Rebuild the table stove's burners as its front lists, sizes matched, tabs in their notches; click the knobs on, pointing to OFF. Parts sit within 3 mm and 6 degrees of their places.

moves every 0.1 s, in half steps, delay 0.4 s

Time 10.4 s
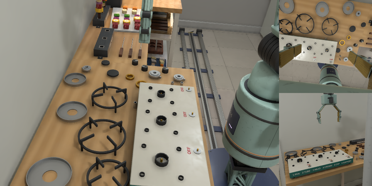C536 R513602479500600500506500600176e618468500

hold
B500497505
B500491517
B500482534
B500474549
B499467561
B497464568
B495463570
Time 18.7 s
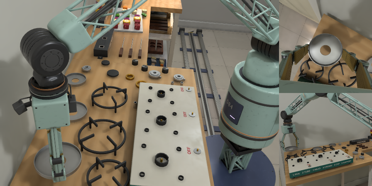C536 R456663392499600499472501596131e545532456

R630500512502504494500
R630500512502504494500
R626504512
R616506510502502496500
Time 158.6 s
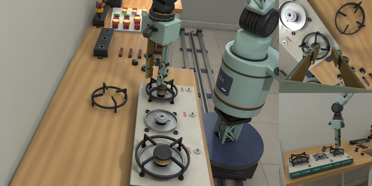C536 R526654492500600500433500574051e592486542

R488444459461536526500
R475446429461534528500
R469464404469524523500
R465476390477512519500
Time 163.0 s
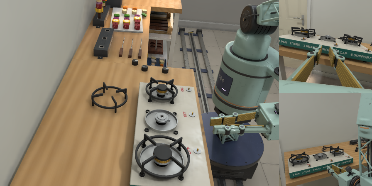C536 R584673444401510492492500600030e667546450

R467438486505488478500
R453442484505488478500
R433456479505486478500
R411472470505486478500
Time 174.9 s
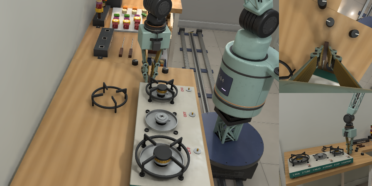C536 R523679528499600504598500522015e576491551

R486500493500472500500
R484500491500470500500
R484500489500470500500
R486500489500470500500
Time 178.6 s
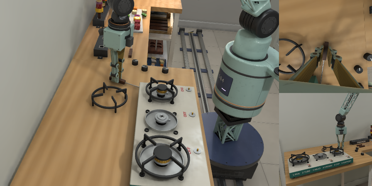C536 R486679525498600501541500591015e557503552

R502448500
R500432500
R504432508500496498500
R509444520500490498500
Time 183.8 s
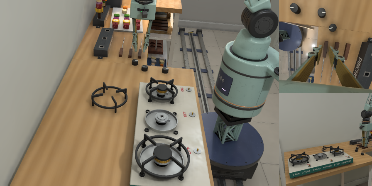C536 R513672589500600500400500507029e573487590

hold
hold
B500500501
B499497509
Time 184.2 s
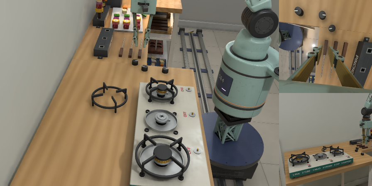C536 R513666589500600500400500507029e579484590

B496491525
B494485542
B492480556
B489478565
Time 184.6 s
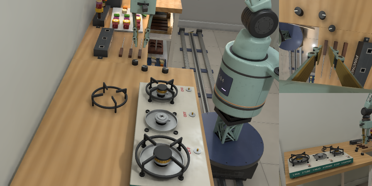C536 R513666589500600500400500506029e579484590

B487478568
B487479565
B489482557
B491487544
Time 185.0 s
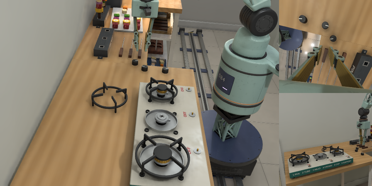C536 R515667576501600501400501493029e580484586

B493493527
hold
hold
hold
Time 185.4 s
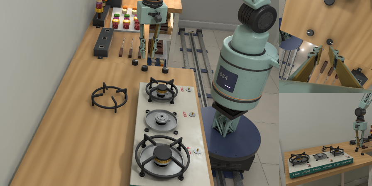C536 R522666560500600501403500475029e584484581

hold
hold
hold
R506488490500502500482
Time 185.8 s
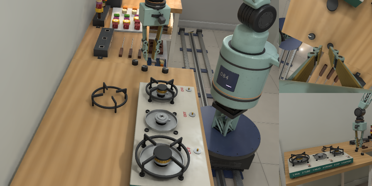C536 R524667557500600501404500472029e586484580

R513476477500504500500
R526472453500510500500
R539480432500514500500
R555486406500518500500
R563492393500522500500
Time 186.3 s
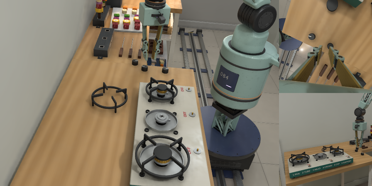C536 R525666557500600500404500473028e587484580

R568498385498524498500
R567502387496522498500
R559506399496520498500
R550512412494516498500
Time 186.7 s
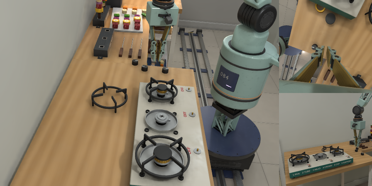C536 R533661543499600501402500482010e595481574

R537530436494512496500
R526546459
R511560480
R504560496496502498500
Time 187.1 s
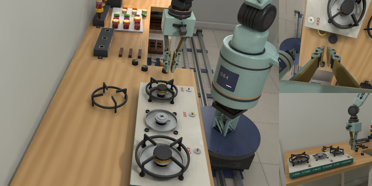C536 R546661520498600503400498499011e602481562

R498550502
R500534502
R500520500
R500516500
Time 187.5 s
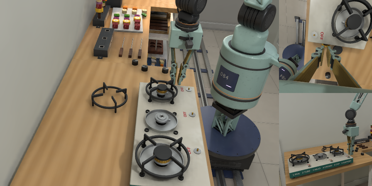C536 R552669510500600502400500504011e599486552

R500508500
hold
hold
R506504508
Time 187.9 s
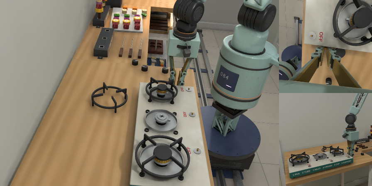C536 R552678510500600501400500505010e594490548

R509504516
R511504523
R509504520
R511504521
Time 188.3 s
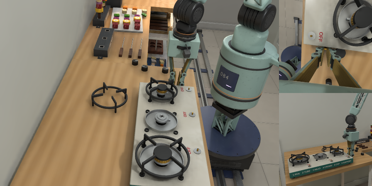C536 R552678510500600500400500505010e594490548

R511504521
R511504521
R511504521
R507504514
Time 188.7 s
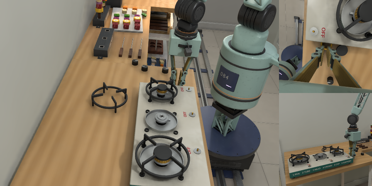C536 R554678514500600500400500505010e594489550

hold
hold
R500494502
R500482502500500500540
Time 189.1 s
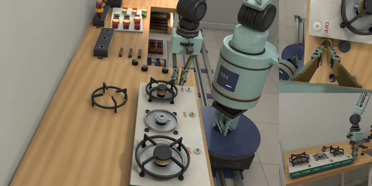C536 R556678518500600500400500505010e595488552

R500468496500500500540
R500464490500500500540
R499474480502500500540
R499488474502500500535
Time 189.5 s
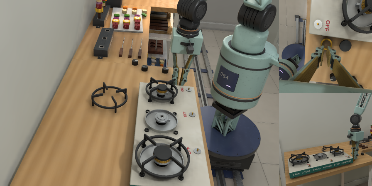C536 R556678518500600500400500505010e595487553

R499500476
R499500484
hold
R500500498
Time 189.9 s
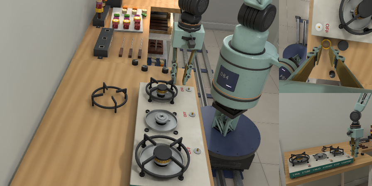C536 R556671516500600500400500505038e600484555

R500500500
hold
R500502500
R500514500
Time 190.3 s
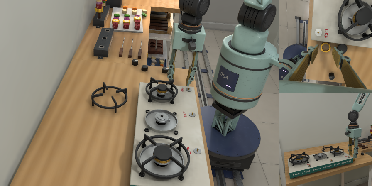C536 R556671513500600501400500505058e600485553

R500526500
R500534500
R500532500
R500524500
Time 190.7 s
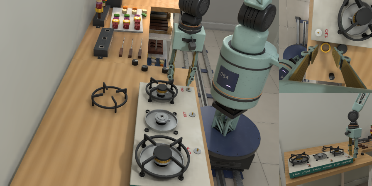C536 R556672513500600500400500505058e600485553

R500514500498500500500
hold
hold
R500500500
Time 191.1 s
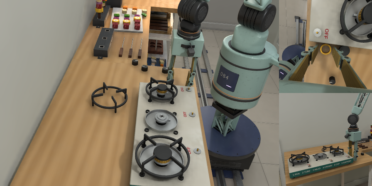C536 R556678513500600501400500505058e596488549

R500500500500500500483
R500500500
hold
hold
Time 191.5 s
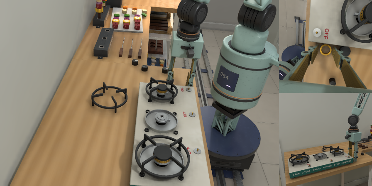C536 R556679513500600500400500505058e595489549

hold
hold
hold
R500500500500500500492
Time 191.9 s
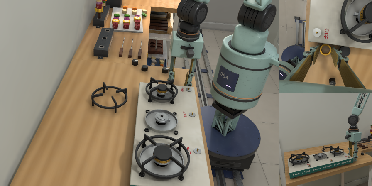C536 R556679513500600500400500505047e595489549

hold
hold
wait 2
R500484500
R500464500
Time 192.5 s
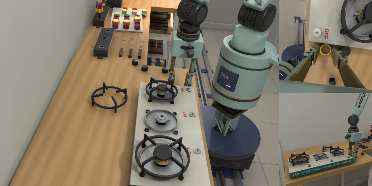C536 R556679513500600500400500505046e595489549

R500438498
R496418492
R493398480
R486392463
R479408439
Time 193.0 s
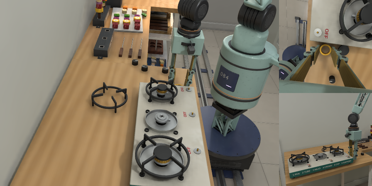C536 R556674513500600500400500505046e597487551

R470436416
R461468392
R458490378
R456504372
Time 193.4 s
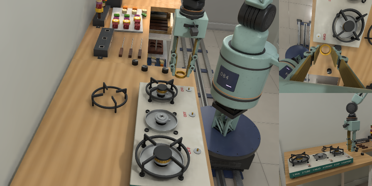C536 R554653507500600500400500505046e609479560

R454506372
R454506372
R456510374
R461518386
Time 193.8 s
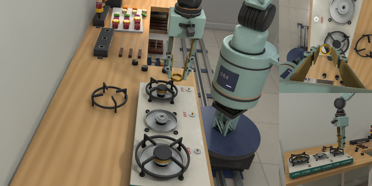C536 R546646484501600502400501505046e607483551

R465526400
R474532425
R481538445
R489536471
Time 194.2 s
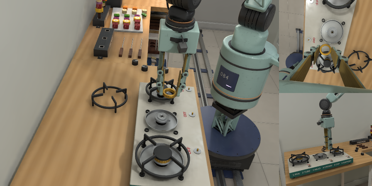C536 R537647458501600502400501505046e598495534

R496530490
R500516498
hold
hold
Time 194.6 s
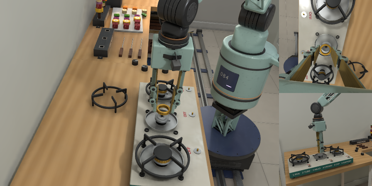C536 R532654444501600501400501505046e592505522

hold
hold
R500502502
R500504502
R498506500
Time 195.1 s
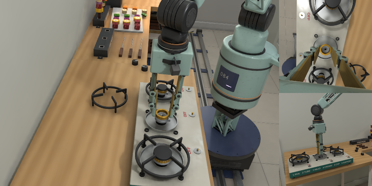C536 R532657443500600500400500505046e591506521

R500508500
R500508500
R500506500
R500506500
R500500500
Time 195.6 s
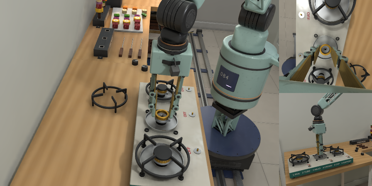C536 R532658443500600500400500505046e591506521

hold
hold
hold
hold
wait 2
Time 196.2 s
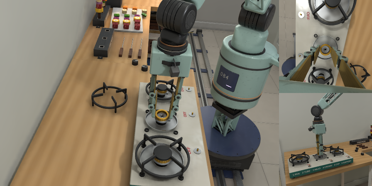C536 R532658443500600500400500505046e591507521

R500498500
R500496500498500500500
R500496502492500504500
R500498504486500505500
R500502504488500503500
R500506502
hold
R500500500
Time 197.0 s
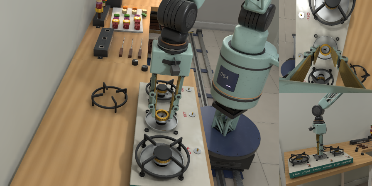C536 R532658444499600496400499505046e592506522

R500500498500500502504
hold
hold
hold
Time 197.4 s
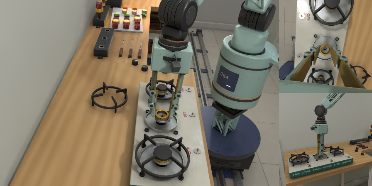C536 R532658444498600492400499506046e592503525

hold
hold
R502498500
hold
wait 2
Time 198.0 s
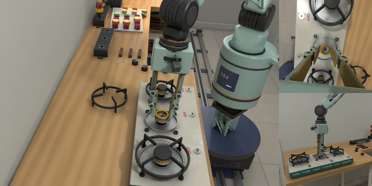C536 R532658444497600492400498506046e593503525

R500502500
R500504500
R500506500
R500506502
hold
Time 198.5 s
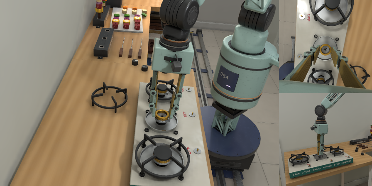C536 R532658444497600492400498506046e593503525

R500500500
hold
hold
hold
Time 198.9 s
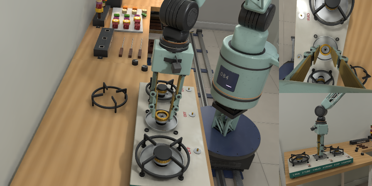C536 R532659444497600492400498506046e592503524

hold
hold
R500500500500500500512
hold
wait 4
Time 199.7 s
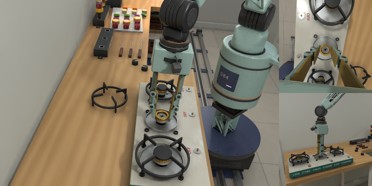C536 R532659444497600492400498506046e592503524

R500482500
R500466504
R501454526
R503458554502500498500
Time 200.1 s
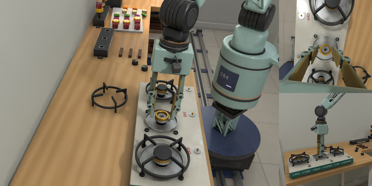C536 R532659444497600492400498506058e592503524

R506466588
R507478610504500498500
R508488629506500498500
R510494633
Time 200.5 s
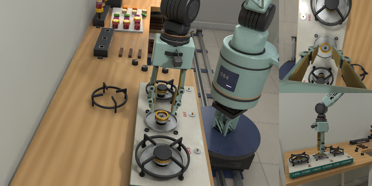C536 R532653446497600492400498506058e594500528

R510498637508500498500
R510504637508500496500
R508520631508500496500
R508538623508500496500
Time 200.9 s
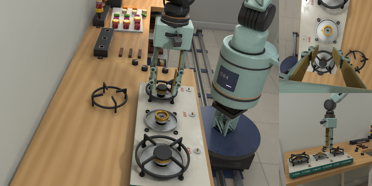C536 R533648468498600493400498506058e598491542

R507562596510500498500
R505578568
R502580538508500498500
R501568520
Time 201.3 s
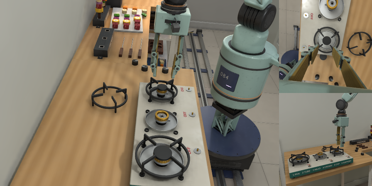C536 R535649496499600495400499505058e601483557

R500548506
R502532502
hold
R500504500
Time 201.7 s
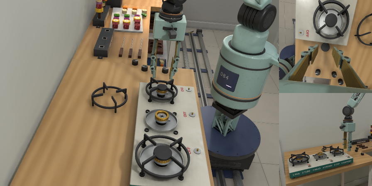C536 R536664512500600498400500505058e594486558

hold
hold
R500514502
R500524502
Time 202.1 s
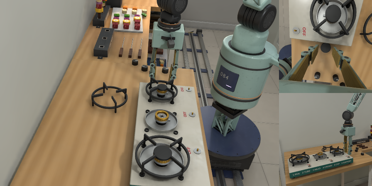C536 R537671513500600500400500505058e590489554

R498532500
R500526500
R498522500
R500514500
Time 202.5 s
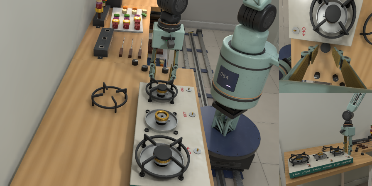C536 R536672513500600500400500505058e589490554

hold
hold
R500500500500500500483
hold
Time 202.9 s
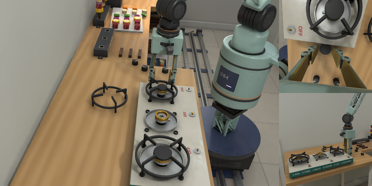C536 R536678513500600500400500505058e585493551

hold
hold
hold
hold
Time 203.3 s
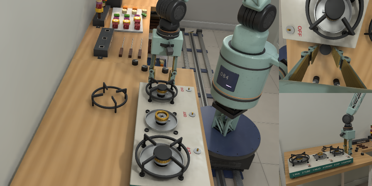C536 R536679513500600500400500505058e585493551

R500498500500500500492
hold
hold
hold
